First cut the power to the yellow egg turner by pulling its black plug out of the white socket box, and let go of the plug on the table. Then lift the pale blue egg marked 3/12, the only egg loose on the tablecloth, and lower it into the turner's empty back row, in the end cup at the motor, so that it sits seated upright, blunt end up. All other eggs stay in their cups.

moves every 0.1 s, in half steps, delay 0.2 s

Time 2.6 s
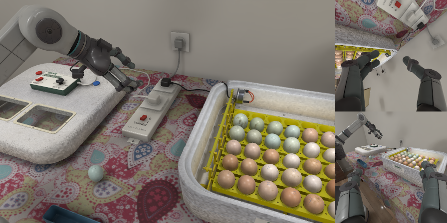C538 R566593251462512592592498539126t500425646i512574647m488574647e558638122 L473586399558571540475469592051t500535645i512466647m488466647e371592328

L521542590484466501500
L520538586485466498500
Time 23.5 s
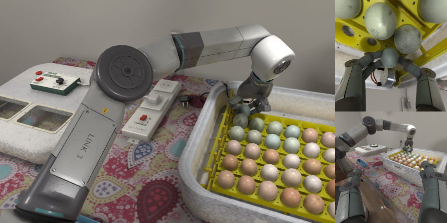C538 R566593250462512592592499539126t500425646i512574647m488574647e557638121 L554630411491594534401495487032t500524645i512473647m488475646e473562352

Lt500498500i500502500m500502500
Lt500501500i500499500m500499500
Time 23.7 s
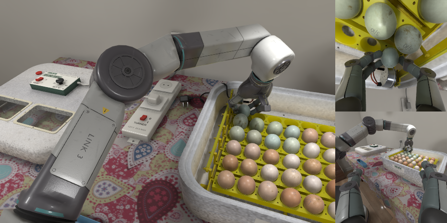C538 R566593251462512592592499539126t500425646i512574647m488574647e557638121 L554630411491594534401495487032t500524645i512473647m488475646e473562352

Lt500501500i500499500m500499500
Lt500502500i500498500m500498500
Lt500503500i500498500m500498500
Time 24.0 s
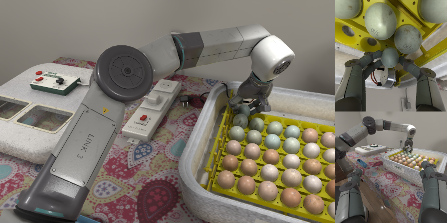C538 R566593250462512592592499539126t500425646i512574647m488574647e557638121 L554630411491594534401495487034t500524645i512472647m488474647e473562352

Lt500506500i500495500m500496500
Lt500506500m500496500
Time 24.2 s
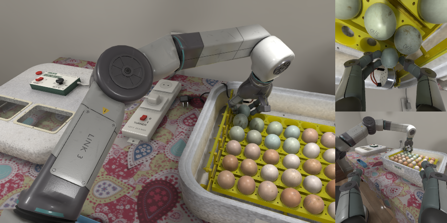C538 R566593251462512592592499539126t500425646i512574647m488574647e557638121 L554630411491594534401495487036t500525645i512471647m488472647e473562352

Li500498500m500496500
Lm500499500
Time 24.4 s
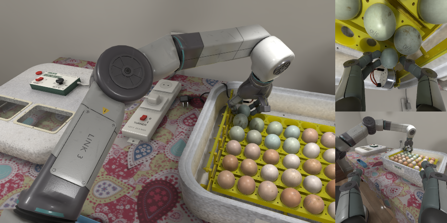C538 R566593251462512592592499539126t500425646i512574647m488574647e557638121 L554630411491594534401495487040t500528645i512470647m488470647e473562352

L497492497i500501500
L498476494m500501500
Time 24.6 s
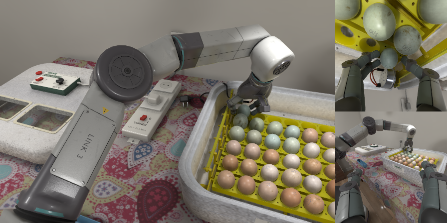C538 R566593251462512592592499539126t500425646i512574647m488574647e557638121 L554630411491594533401495487047t500532645i512467647m488468647e473562352

L501456491e513502496
L501438483
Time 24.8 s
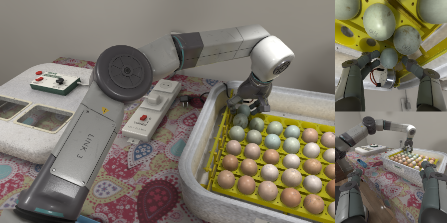C538 R566593251462512592592499539126t500425646i512574647m488574647e557638121 L554630411490594533401495487047t500532645i512468647m488468647e473562352

L499430475
L497416463
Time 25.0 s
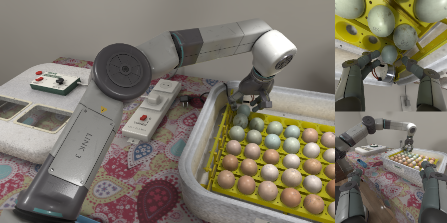C538 R566593251462512592592499539126t500425646i512574647m488574647e557638122 L554625410491594534401495487047t500532645i512468647m488468647e473561351

L496406451e496478487
L493406448e497480489
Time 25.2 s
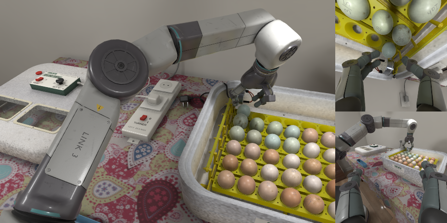C538 R566593251462512592592499539126t500425646i512574647m488574647e557638122 L554618407491594534401495487046t500532645i512468647m488468647e472558350

L491412450e500478485
L494428460
